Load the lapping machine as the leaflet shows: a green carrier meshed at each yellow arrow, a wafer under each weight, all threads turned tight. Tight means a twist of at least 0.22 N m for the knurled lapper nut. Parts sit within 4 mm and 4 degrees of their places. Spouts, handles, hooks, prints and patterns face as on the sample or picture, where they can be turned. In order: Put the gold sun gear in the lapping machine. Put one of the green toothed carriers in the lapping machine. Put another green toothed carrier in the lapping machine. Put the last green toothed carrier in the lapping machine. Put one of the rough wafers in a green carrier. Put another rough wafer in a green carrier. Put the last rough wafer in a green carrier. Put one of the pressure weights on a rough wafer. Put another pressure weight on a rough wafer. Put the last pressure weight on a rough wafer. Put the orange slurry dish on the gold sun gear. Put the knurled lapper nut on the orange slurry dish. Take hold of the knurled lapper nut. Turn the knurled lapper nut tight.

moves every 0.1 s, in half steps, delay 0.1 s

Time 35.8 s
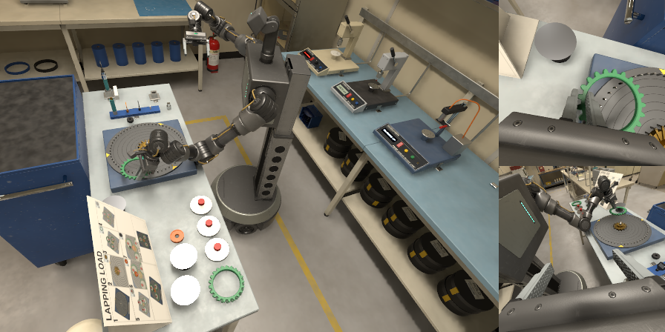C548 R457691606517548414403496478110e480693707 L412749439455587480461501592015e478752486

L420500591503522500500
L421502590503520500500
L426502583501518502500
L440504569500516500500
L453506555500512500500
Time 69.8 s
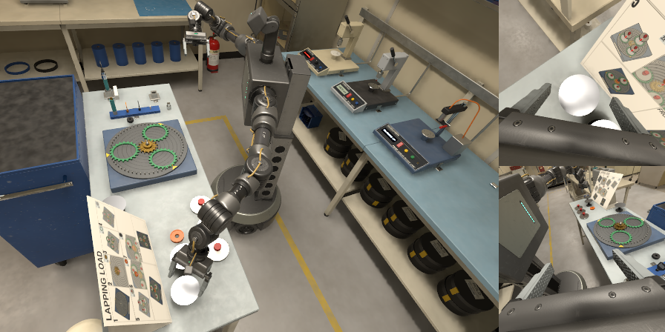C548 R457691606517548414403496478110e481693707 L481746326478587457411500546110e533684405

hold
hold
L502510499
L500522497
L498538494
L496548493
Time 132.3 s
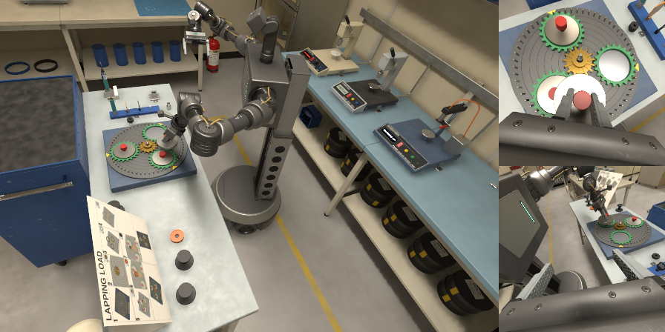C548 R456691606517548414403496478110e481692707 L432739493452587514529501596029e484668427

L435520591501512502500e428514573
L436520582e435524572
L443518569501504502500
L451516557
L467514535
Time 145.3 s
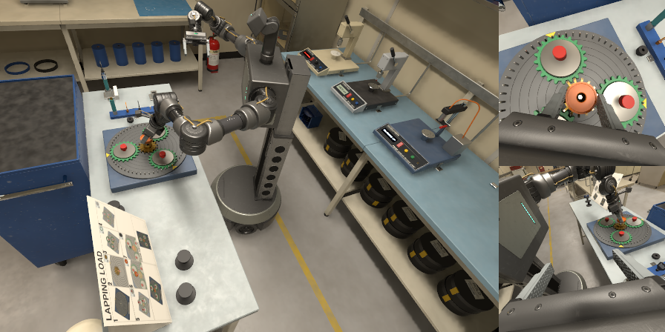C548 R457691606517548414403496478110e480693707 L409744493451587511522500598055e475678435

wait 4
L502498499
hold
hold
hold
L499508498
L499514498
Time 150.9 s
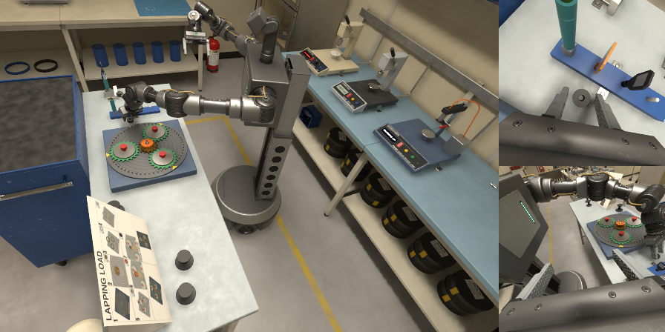C548 R456691606517548414403496478110e481693707 L370766551467587537574500567048e449691499

L502512499
hold
hold
L500500500
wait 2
L500500500500498500460
L500500500500498500460
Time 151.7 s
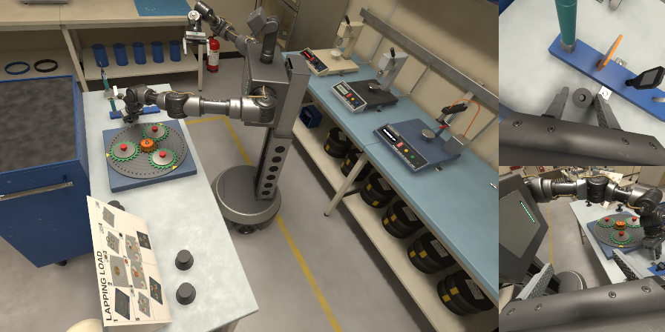C548 R457691606517548414403496478110e481693707 L370769551466587537574500567048e449693499

L500500500500500500460
L500498500500500500467
hold
hold
L500492497
L502480496
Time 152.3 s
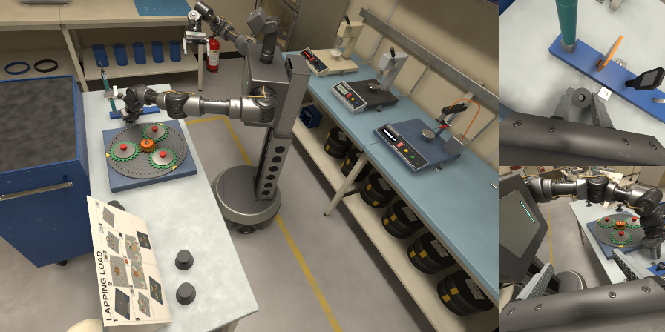C548 R457691606517548414403496478110e481693707 L370769551466587537573500568032e449693499

L508464488500496500500
L518450477500492500500
L529438463500488500500
L536428449500484500500
L545424436502480499500
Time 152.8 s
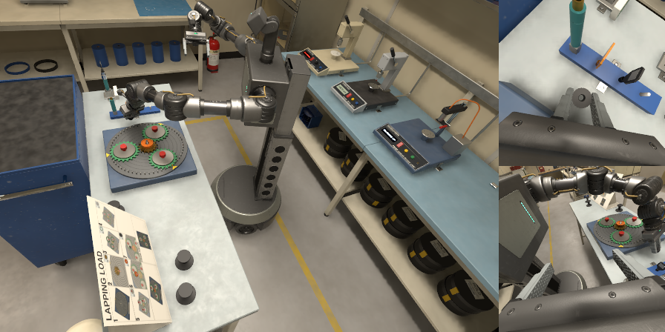C548 R456691606517548414403496478110e481693707 L374758545463587534569500573032e449687489

L549426428502480499500
L552430422500478500500
L556438417499476498500
L559444414499474498500
L560452410500472497500
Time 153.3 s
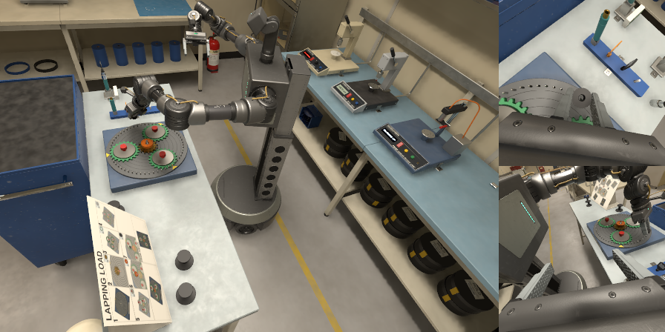C548 R457691606517548414403496478110e481693707 L387741527457586527554500584032e455677465

L561464407502472499500
L561476405500472500500
L561492405499472498500
L559506409499474498500
L552522422500478497500
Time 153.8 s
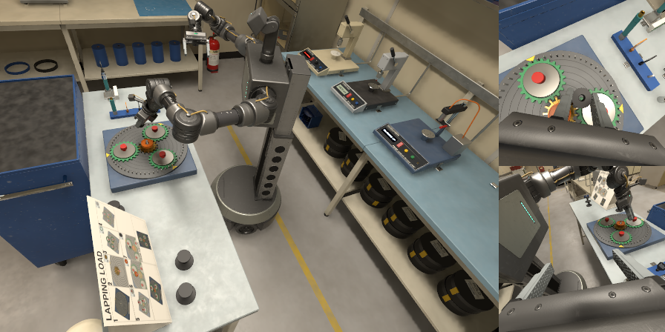C548 R457691606517548414403496478110e481693707 L402734504452586516532500595032e467673444

L541536440500484497500
L528538461499488498500
L513536481
L502524496500498500500
L500514500
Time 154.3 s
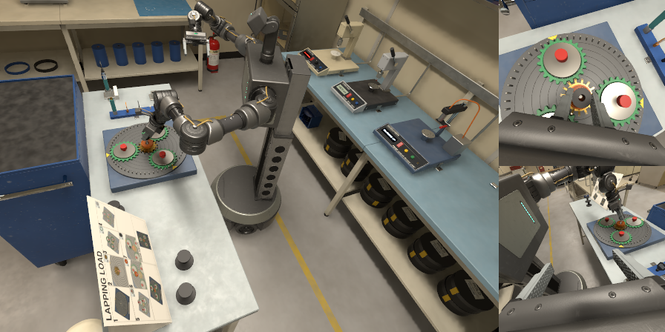C548 R457691606517548414403496478110e481693707 L409741493451586510521500598032e475677434

L500506500
hold
L500500500
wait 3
L498504501
L498510501
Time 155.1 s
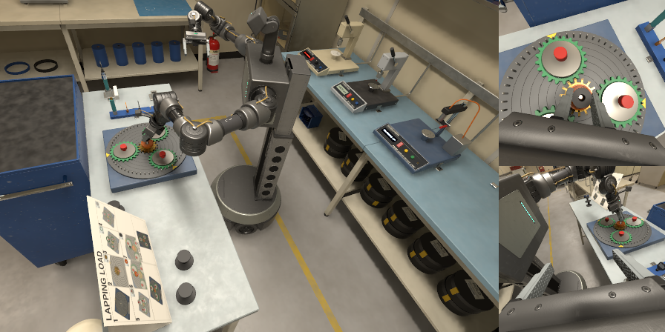C548 R457691606517548414403496478110e481693707 L409743493451586511522500598032e475679434

L498516501
L500516500
L500516500
L500512500
L500508500e498498501
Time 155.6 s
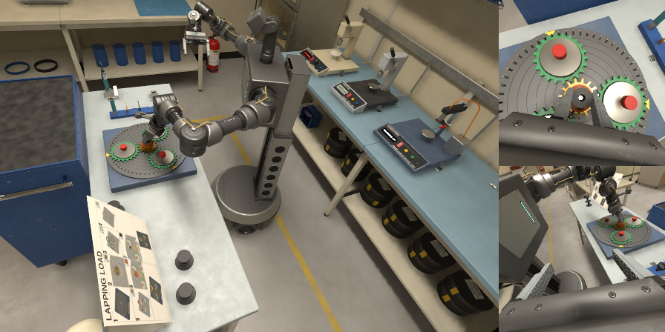C548 R457691606517548414403496478110e481693707 L409746493451587511521500598032e475681434

hold
hold
hold
hold
L501504502500500500518
hold
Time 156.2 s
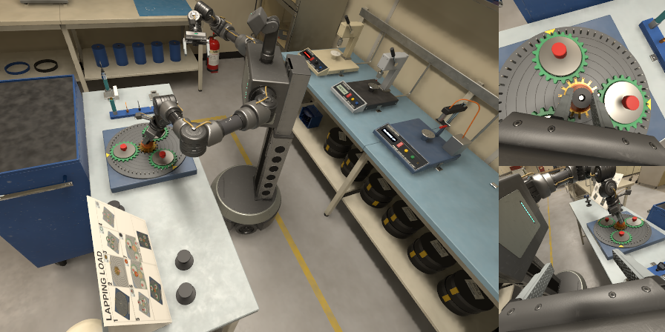C548 R457691606517548414403496478110e481693707 L409747493451587511521500598032e475680434

hold
hold
hold
L500498500
L499498498500496500500
L499498498499488496500
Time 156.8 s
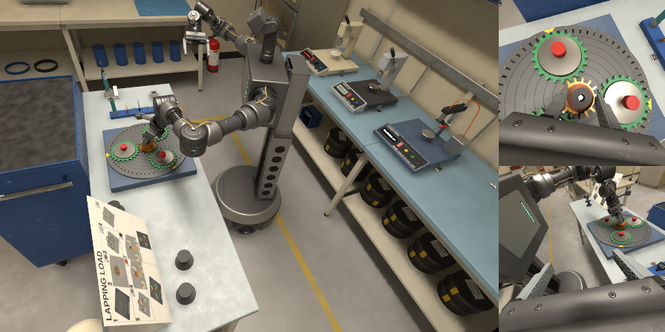C548 R457691606517548414403496478110e481693707 L409747493451587511521500598050e474681435

L500498497498476491500e479476525
L502498499498464486500e469454541
L502498499500452482500e462438558
L502500499500444479500e461428569
L502500499502440477500e465428574
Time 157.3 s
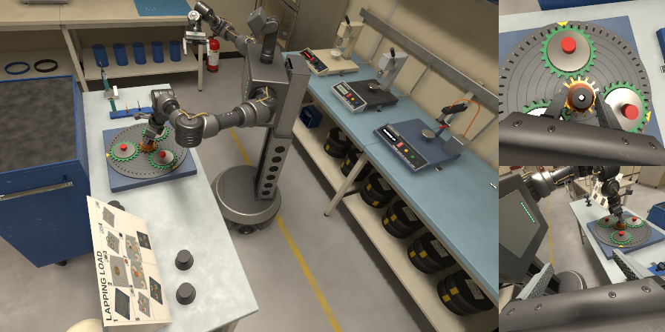C548 R457691606517548414403496478110e481693707 L409747493458591500498499600050e469673442

L503500497505438478500e471432574
L503498497508438478500e479444565
L503500497509440479500e484460553
L503500500513440481500e486476543
L503500500514440483500
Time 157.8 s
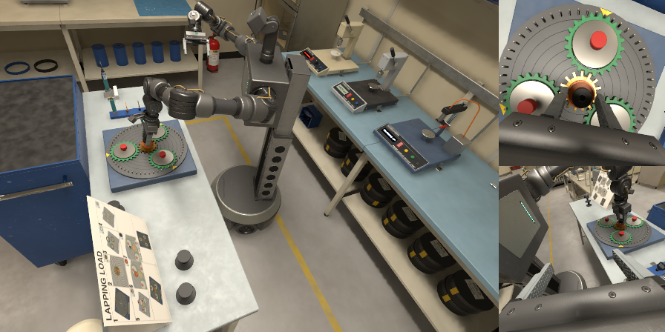C548 R457691606517548414403496478110e481693707 L410747492480597488448500586050e462658459

L503502500516440484500
L503502500517442486500e494508508
L501502502517450489500
L501500502514460491500e500500500
L501500502509472495500
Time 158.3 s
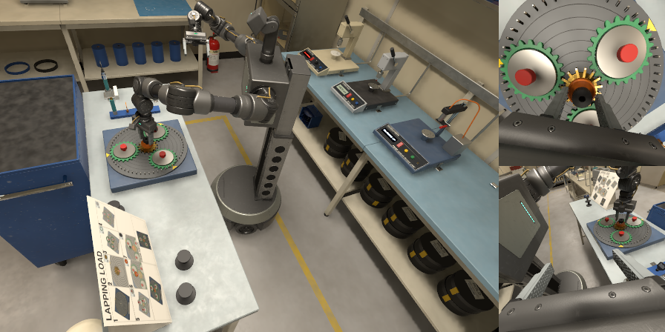C548 R456691606517548414403496478110e481693707 L410747492497600496414500550050e460659463

L500498500504484499500
hold
L500500500502498499500
hold
L500500500500500500500
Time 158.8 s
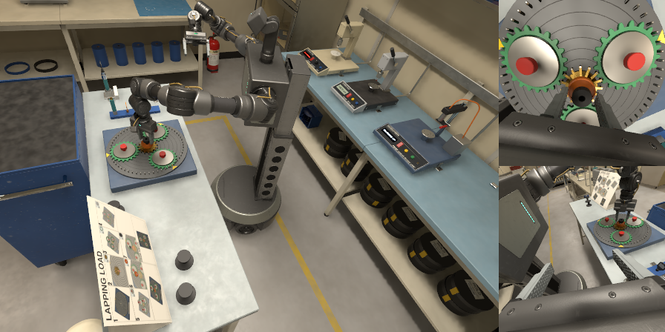C548 R457691606517548414403496478110e481693707 L410747492500600500407500538050e460659462

hold
hold
L500500500500500500460
L500500500500500500460
L500500500500500500460
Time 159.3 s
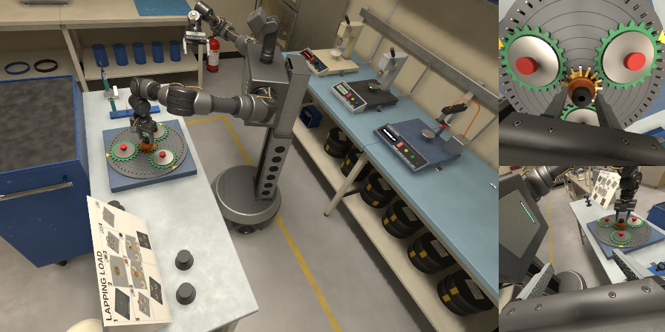C548 R457691606517548414403496478110e481693707 L410748493500600500407500538043e460659462

L500500500500500500464
hold
hold
L500500500500508500500
L500500500500542500500
L500500500500582500500
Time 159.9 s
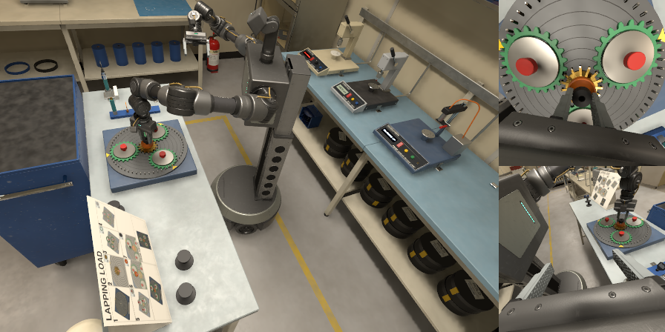C548 R457691606517548414403496478110e481693707 L410748492500600500409500541033e460659462

L500500500500604500500
L500500500500610500500
L500500500500610500500
L500500500500610500500e501490504
L500500500500608500500e500500500
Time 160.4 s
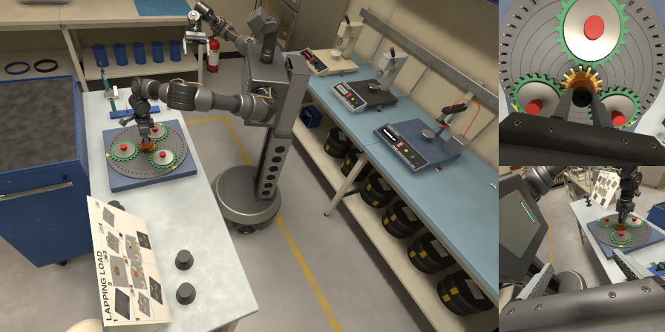C548 R457691606517548414403496478110e481693707 L410748493500600500475500597033e461655464

L500500500500610500500
L500500500500612500500e499506498
L500500500500610500500
L500500500500608500500e500504497
L500500500500610500500
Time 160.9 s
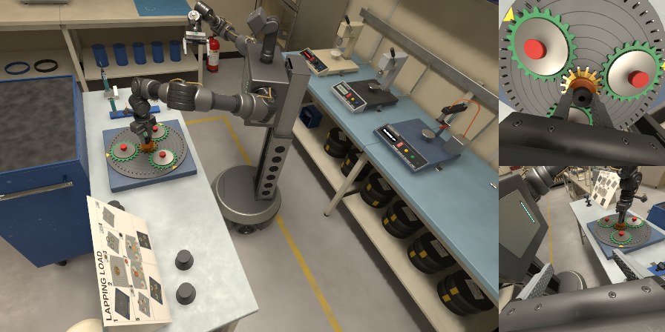C548 R457691606517548414403496478110e481693707 L410748493500600500564500577033e461655464

L500500500500610500500e499504498
L500500500500610500500
L500500500500610500500e499504498
L500500500500612500500
L500500500500610500500
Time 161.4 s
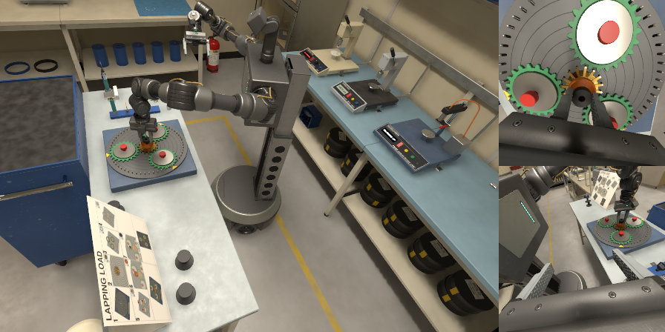C548 R457691606517548414403496478110e481692707 L410748493500600500600500494033e461655464

L500500500498604501500
L499500498500568500500
hold
L499500498500506500500
hold
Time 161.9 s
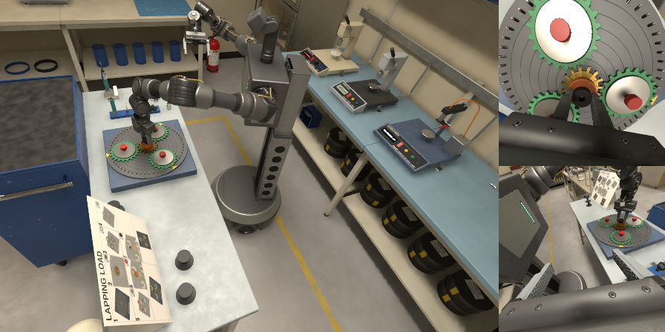C548 R457691606517548414403496478110e481693707 L410748493500600500580500439033e461653465

hold
L499500498498498501512
hold
hold
hold
L503500500500476500500
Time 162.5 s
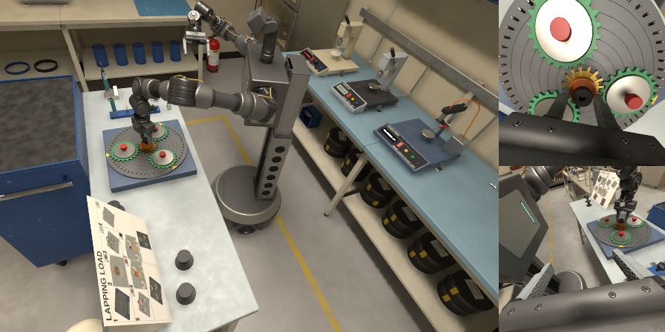C548 R457691606517548414403496478110e481692707 L410748492500600500580500439045e461652465

L503498500500432500500
L500500500502398499500
L500500500500386500500
L500500500500384500500
L500500500500382500500
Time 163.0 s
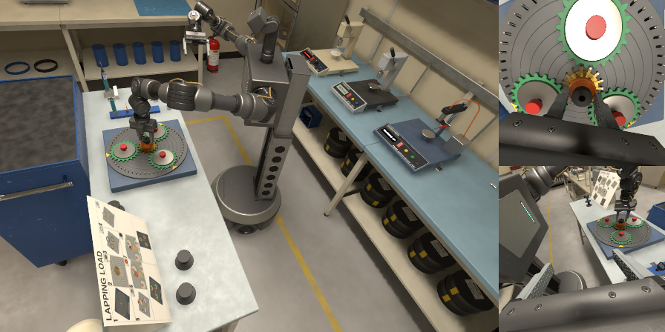C548 R457691606517548414403496478110e481693707 L410748493500600500600500494045e460656464

L500500500501380502500
L500500500500382500500e499510496
L500498500500382500500e500502500
L500498500500384500500e500496503
L501500502500384500500e502498499
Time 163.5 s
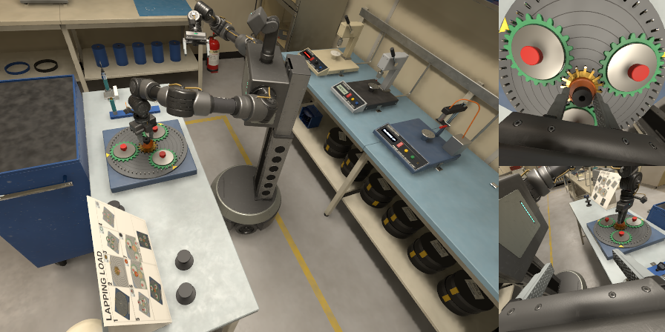C548 R457691606517548414403496478110e481693707 L410748492500600500558500582045e460660462

L502500499500382500500e500494503
L502500499500382500500
L500498500498380501500e500500500
L500500500500382500500e500500500
L500500500500382500500e500496503
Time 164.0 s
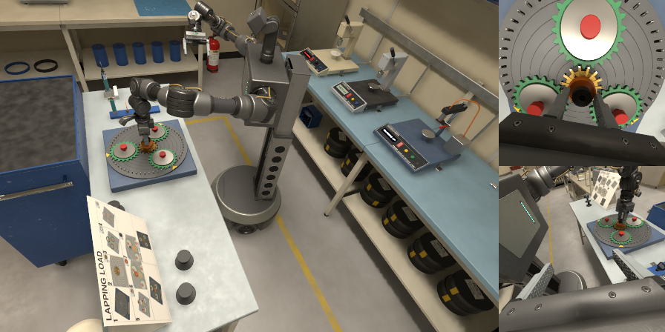C548 R457691606517548414403496478110e481693707 L410748492500600500461500592045e460660461

L500500500500382500500e500502500
L500498500500382500500e500496503
L500500500500382500500
L500500500500384500500e502498499
L500500500500384500500
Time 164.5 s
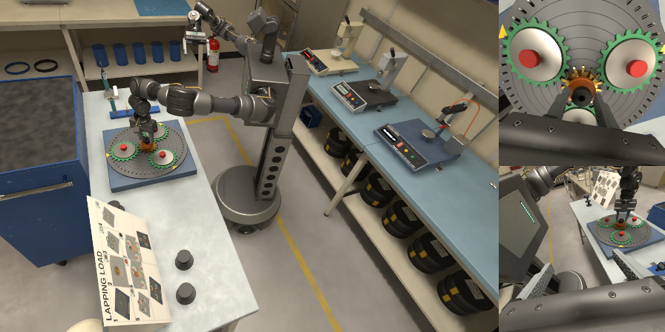C548 R457691606517548414403496478110e481692707 L410747493500600500401500516045e460660462

L500498500500382500500e501494502
L502500499500380500500e500498500
L502500499500380500500e501492502
L500500500500382500500
L500500500500382500500e501498502
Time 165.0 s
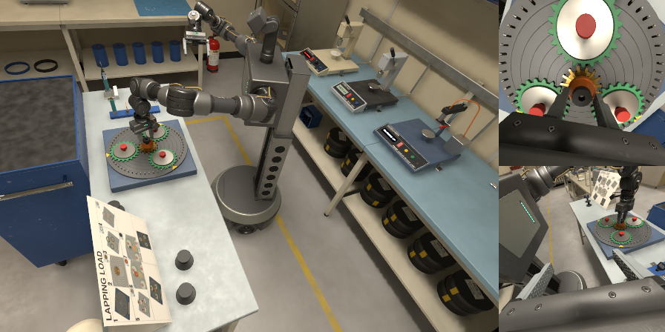C548 R457691606517548414403496478110e481692707 L410747492500600500435500424045e460660462

L500500500500382500500
L500498500500382500500
L500498500500408500500e501512492
L502500499500450500500
hold
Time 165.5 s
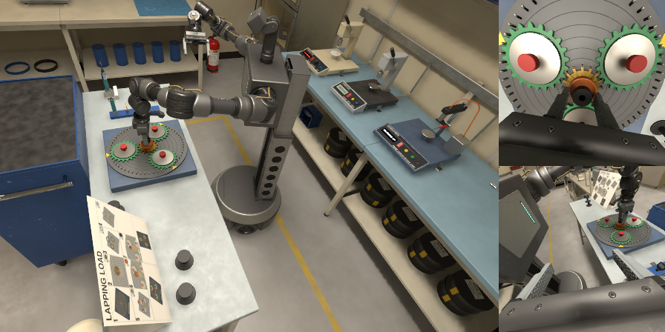C548 R457691606517548414403496478110e481693707 L410747493500600500525500403045e460662461

L501500502500498500500
hold
L500500500
L499500498500500500460
L500500500500500500460
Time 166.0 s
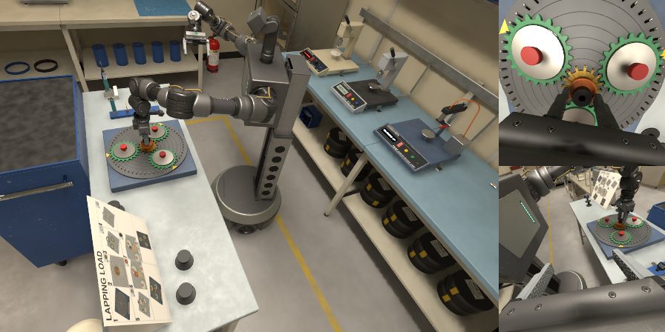C548 R457691606517548414403496478110e481693707 L410747493500600500531500405045e460662461

L500500500500500500460
hold
L502500499500508500500
L502500499500546500500
L502500499500586500500
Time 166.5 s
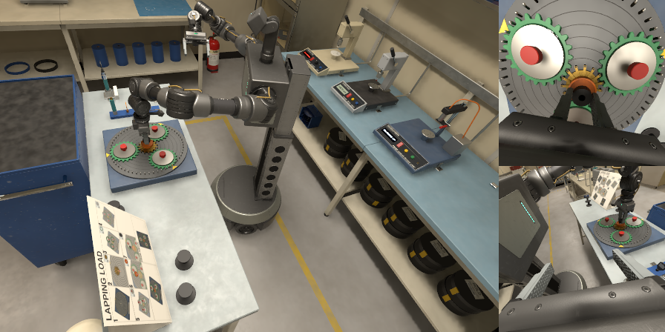C548 R457691606517548414403496478110e481693707 L410747492500600500530500405033e460662461

L500500500500610500500e504478507
L502500499500616500500
L502500499500618500500
L502500499500618500500
L502500499500616500500
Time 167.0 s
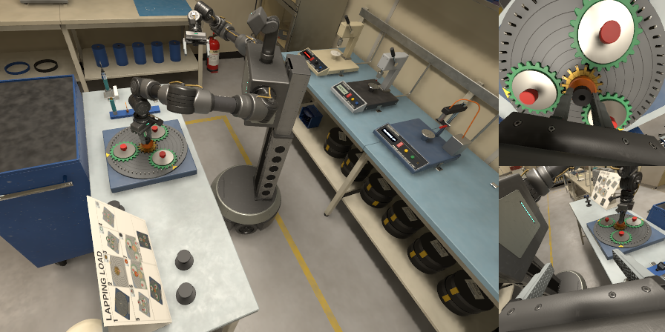C548 R457691606517548414403496478110e481693707 L410747493500600500446500416033e460657463

L502500499500616500500
L502500499500618500500e500496503
L502500499500618500500e499504498
L500500497500618500500e497506500
L500500497500618500500
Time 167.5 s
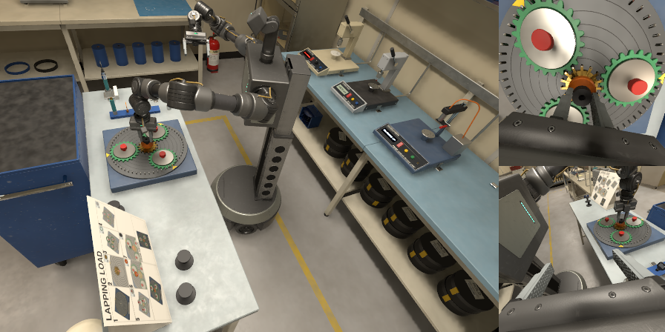C548 R456691606517548414403496478110e481693707 L410747493500600500400500501033e461655464

L499500498500618500500e498502501
L499500498500618500500
L499500498500618500500e498502501
L499500498498618501500e498502501
L499500498498618501500e499504498
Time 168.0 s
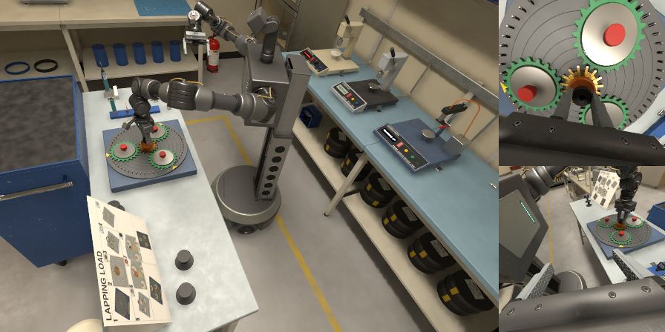C548 R457691606517548414403496478110e481693707 L410748493500600500447500585033e461655464

L499500498500616500500e498502501
L499500498500618500500
L499500498498618501500e500502500
L499500498498618501500
L500500500500616500500e499504498
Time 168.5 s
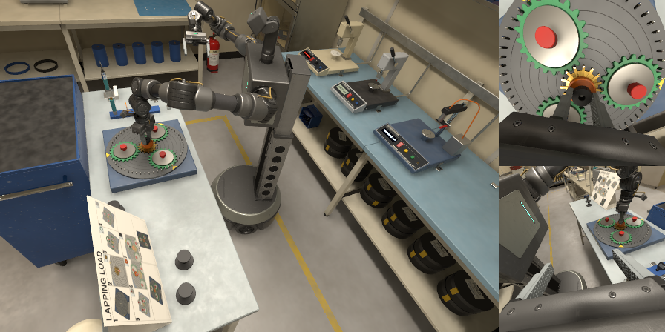C548 R457691606517548414403496478110e481693707 L410748492500600500544500590033e461655464

L498500501500618500500
L498500501500620500500e500500500
L498500501500618500500e500500500
L500500500500618500500e499508496
L500500500500618500500
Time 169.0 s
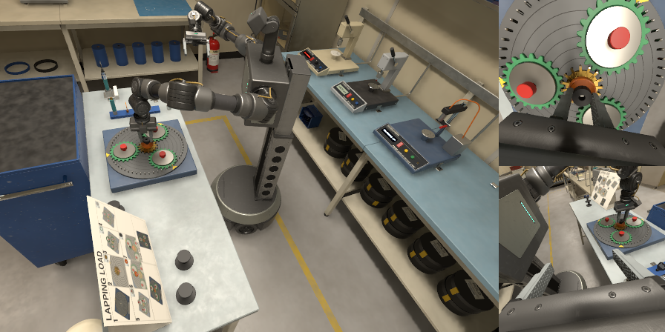C548 R457691606517548414403496478110e481693707 L410748492500600500599500511033e461655464

L500500500500610500500
L500500500500574500500
hold
L501500502500506500500
hold
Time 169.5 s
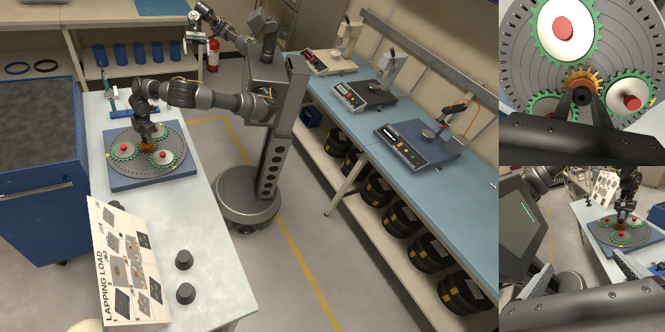C548 R457691606517548414403496478110e481693707 L410748492500600500581500442033e461654465

hold
L501500502500500500512
hold
hold
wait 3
L500500500
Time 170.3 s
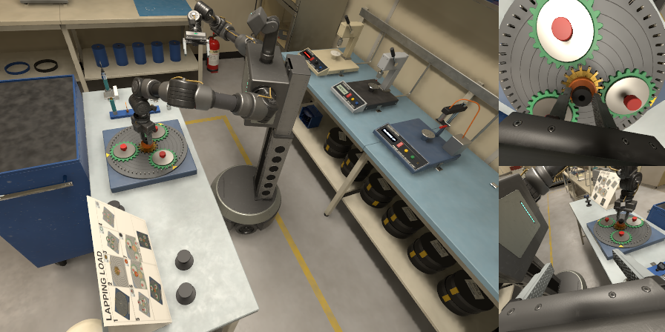C548 R457691606517548414403496478110e481693707 L410748493500600500581500442045e461654465

hold
L499500498500476500500
L500500500500434500500
L500500500500398500500
L502500499500384500500
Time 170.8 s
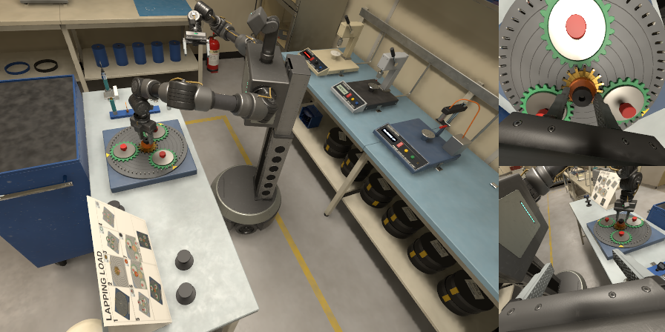C548 R457691606517548414403496478110e481693707 L410748493500600500594500467045e461655464

L502500499500382500500
L502500499498384501500
L500500500500384500500e499510496
L500498500500382500500e500500500
L500498500500384500500e500500500
